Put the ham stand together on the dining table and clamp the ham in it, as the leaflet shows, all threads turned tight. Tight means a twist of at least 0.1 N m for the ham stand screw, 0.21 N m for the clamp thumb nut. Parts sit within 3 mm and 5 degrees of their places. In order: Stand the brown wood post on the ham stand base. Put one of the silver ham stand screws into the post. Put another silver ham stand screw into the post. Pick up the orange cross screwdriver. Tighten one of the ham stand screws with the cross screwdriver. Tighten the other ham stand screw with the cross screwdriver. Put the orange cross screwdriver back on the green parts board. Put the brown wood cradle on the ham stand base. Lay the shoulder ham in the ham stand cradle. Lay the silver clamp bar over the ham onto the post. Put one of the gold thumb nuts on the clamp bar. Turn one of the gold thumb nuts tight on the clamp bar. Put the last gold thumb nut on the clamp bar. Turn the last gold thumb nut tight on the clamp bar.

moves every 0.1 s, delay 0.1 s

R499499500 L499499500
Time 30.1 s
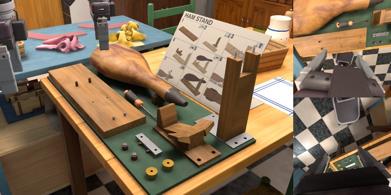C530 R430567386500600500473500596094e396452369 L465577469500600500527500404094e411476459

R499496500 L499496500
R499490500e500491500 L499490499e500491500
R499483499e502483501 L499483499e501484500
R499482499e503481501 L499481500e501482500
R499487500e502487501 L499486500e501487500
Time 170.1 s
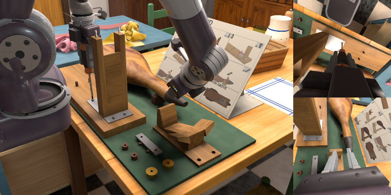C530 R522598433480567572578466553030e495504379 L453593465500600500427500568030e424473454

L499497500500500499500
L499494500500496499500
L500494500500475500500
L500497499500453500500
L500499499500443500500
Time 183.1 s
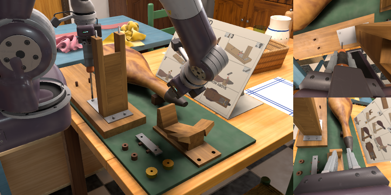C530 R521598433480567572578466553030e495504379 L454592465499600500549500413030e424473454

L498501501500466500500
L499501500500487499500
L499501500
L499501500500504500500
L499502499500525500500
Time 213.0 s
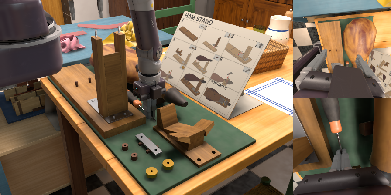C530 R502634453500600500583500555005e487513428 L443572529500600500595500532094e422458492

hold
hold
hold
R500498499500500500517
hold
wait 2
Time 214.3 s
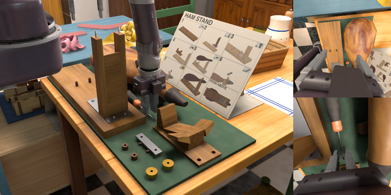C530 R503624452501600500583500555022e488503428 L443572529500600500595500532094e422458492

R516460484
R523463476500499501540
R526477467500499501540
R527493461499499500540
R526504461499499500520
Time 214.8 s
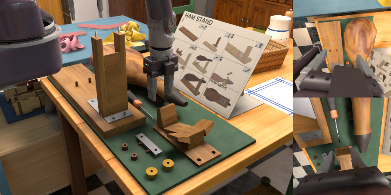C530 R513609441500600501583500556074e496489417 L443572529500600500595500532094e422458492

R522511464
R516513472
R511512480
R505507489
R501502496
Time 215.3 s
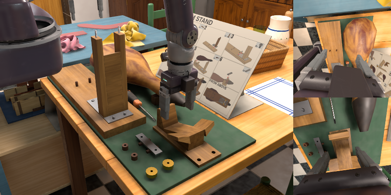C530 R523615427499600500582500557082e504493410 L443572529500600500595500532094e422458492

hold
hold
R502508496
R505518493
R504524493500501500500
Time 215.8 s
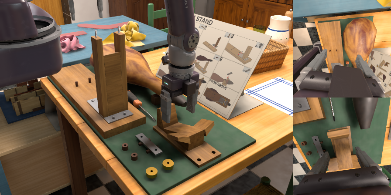C530 R524618425500600500582500557082e505497409 L443572529500600500595500532094e422458492

R501526497
R499525499
R499520499
R499511499
hold
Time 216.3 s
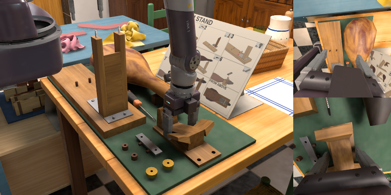C530 R525631424500600499583501556082e507508410 L443572529500600500595500532094e422458492

hold
R500499499500500500460
R500499499500500500460
R500499499501500500460
R499499499501500500490
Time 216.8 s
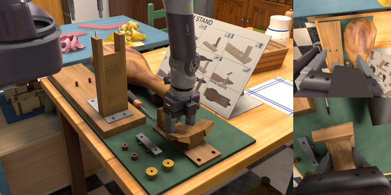C530 R525631425500600500583500556062e507508410 L443572529500600500595500532094e422458492

R499499499500500500490
R499499499500500499490
hold
hold
R500500499500500500500
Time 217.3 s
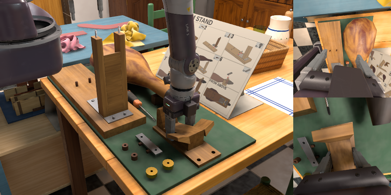C530 R525631424500600500583500556062e506508410 L443572529500600500595500532094e422458492

hold
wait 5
R500500499
hold
hold
R500488498
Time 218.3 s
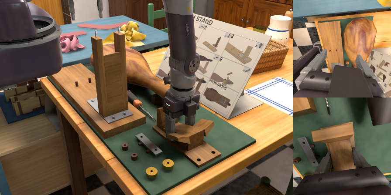C530 R525631424500600499583501556062e507508410 L443572529500600500595500532094e422458492

R500475498
R501466498
R500461499
R500458503
R500457507
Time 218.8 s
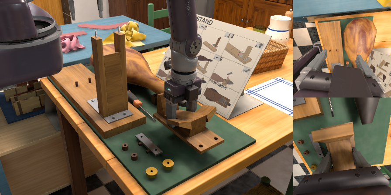C530 R525614424500600500583500556062e505492408 L443572529500600500595500532094e422458492

R501457513
R501458516500501500500
R500465514
R500474510
R500485505
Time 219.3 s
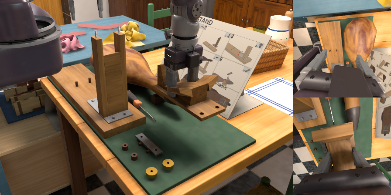C530 R525595431500600500583500555062e499478408 L443572529500600500595500532094e422458492

hold
hold
B500501500
B500507500
B501518499
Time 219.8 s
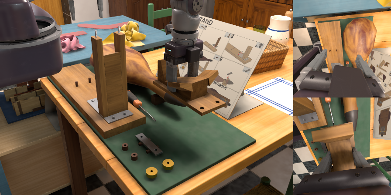C530 R525595432500600500583500555062e498477409 L443572529500600500595500532094e421458493

B501531498
B501543498
R497497504 B502552498
B503558497
B502562497
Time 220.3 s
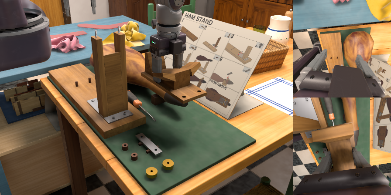C530 R510594455500600500584500554062e486477429 L429572553500600500595500531094e410458513

B502562497
B502558497
B502552498
B502544498
B502534498
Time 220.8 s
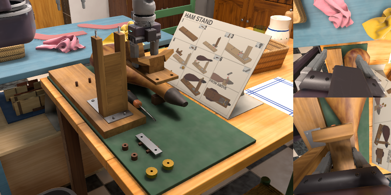C530 R496594477500600500584500554062e470477453 L416572575500600500595500530094e395458538

B501521499
hold
hold
hold
hold
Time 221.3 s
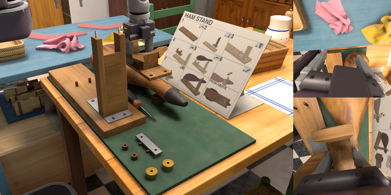C530 R494595480500600500585500553062e467477457 L414572578500600500595500530094e392458542

hold
hold
hold
hold
R498498499
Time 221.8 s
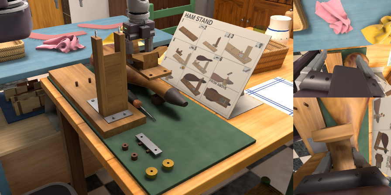C530 R494594481500600500584500554062e467477458 L414572579500600500595500530094e392458543

R490498508
R480497518
R471497527499499500500
R465498533
R461498534500499500500
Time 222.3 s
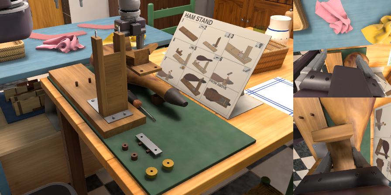C530 R480594494500600499584501554062e460477465 L414572579500600500595500530094e392458543

R459498532
R456499526
R452500519
R449501514
R449502511
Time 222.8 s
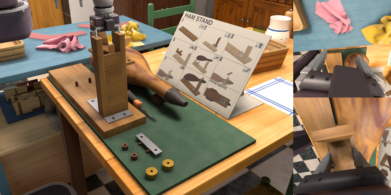C530 R457595505500600499584500554062e444477475 L414572579500600500595500530094e392458543

R450504512
R451507514
R456514518500499500500
R462520523
R470523523
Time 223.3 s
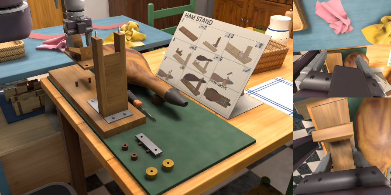C530 R431604516501600498584500555062e427484483 L414572579500600500595500530094e392458543

R477524520
R485522513
R492518507
R497510502
hold
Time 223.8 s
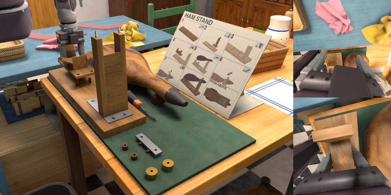C530 R425614521500600499584500555062e423496488 L414572579500600500595500530094e392458542

hold
hold
hold
R494501504
R489504508500499500500
R490506506
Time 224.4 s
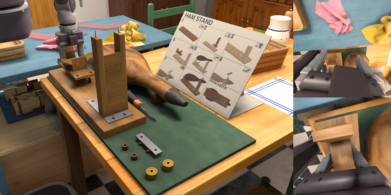C530 R422616524500600499583501556062e421498489 L414572579500600500595500530094e392458543

R495506502
R498503500
hold
R500498498
hold
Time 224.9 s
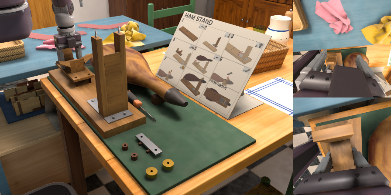C530 R422618524500600499583500556062e420500489 L414572579500600500595500530094e392458542

hold
R500500499
R499502498
R499502498
R500502499
R500502499
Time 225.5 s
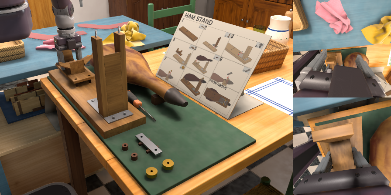C530 R422619524500600499583501556062e420502490 L414572579500600500595500530094e392458543

R500503499
R500503499
R500503499
R499502499
R499502499
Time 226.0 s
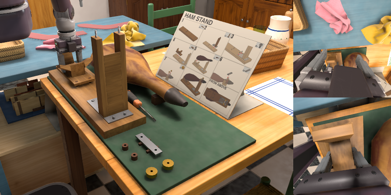C530 R422623524500600499583501556062e420505490 L414572579500600500595500530094e392458543

R500502499
R500503498
R500503499
R500498499
hold
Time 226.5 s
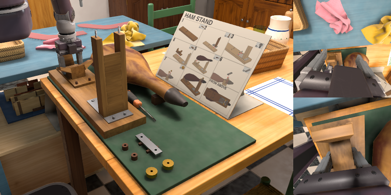C530 R422624524500600499583501556062e420506490 L414572579500600500595500530094e392458543

hold
hold
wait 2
R499499499
R499500499
R499501499
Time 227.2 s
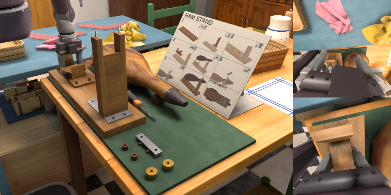C530 R422624524500600499583501556062e420506490 L414572579500600500595500530094e392458543

hold
hold
R500498499500500500500
hold
hold
hold
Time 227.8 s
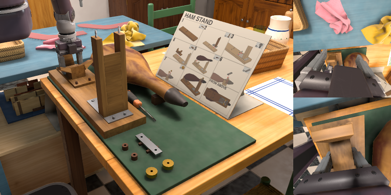C530 R422624524500600499583501556062e420506490 L414572579500600500595500530094e392458543

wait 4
R500499499500500500518
hold
hold
hold
R500497498
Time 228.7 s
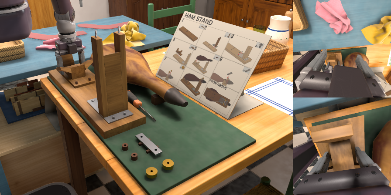C530 R422624524500600499583501556080e420506490 L414572579500600500595500530094e392458543

R499486498
R499475499
R500465499
R504460497
R514461493500500500500
